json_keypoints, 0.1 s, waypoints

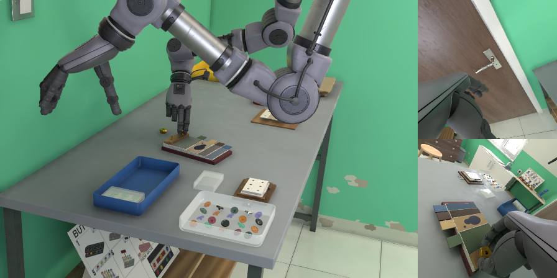R 347 -373 52, 1 0 -100, -4 100 0, 17, tips 14 31 124, 22 63 125, 5 63 125, -12 43 56, -28 40 51. L 506 290 318, 0 0 -100, -100 0 0, 96, tips 15 12 123, 26 -105 124, 5 -106 125, -16 -106 122, -40 -102 103. Base. Camera 297 1235 626, -2 -94 -35, -100 0 6
{"right": {"points": [345.8, -373.4, 172.4, 347.7, -391.5, 52.4, 346.0, -354.4, 52.5], "thumb": [14.0, 31.0, 124.1], "index": [21.9, 62.9, 125.1], "middle": [5.0, 63.4, 125.2], "ring": [-11.8, 43.1, 56.0], "little": [-27.7, 40.0, 51.0]}, "left": {"points": [506.1, 289.7, 437.7, 448.3, 289.9, 317.7, 564.3, 290.0, 317.8], "thumb": [15.0, 12.0, 123.1], "index": [25.9, -105.4, 124.4], "middle": [5.0, -106.2, 125.3], "ring": [-16.1, -106.3, 121.7], "little": [-39.7, -102.0, 103.2]}, "base": [0.0, 0.0, 0.000]}

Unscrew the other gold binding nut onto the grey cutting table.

{"right": {"points": [346.4, -372.7, 175.0, 347.5, -383.9, 55.1, 345.5, -361.6, 55.0], "thumb": [16.3, 44.6, 120.2], "index": [20.9, 53.0, 122.1], "middle": [5.0, 58.1, 122.8], "ring": [-11.6, 42.3, 56.0], "little": [-27.3, 39.1, 51.6]}, "left": {"points": [505.8, 289.8, 436.7, 447.8, 289.8, 316.7, 563.8, 289.9, 316.7]}, "base": [0.3, 0.0, -0.001]}
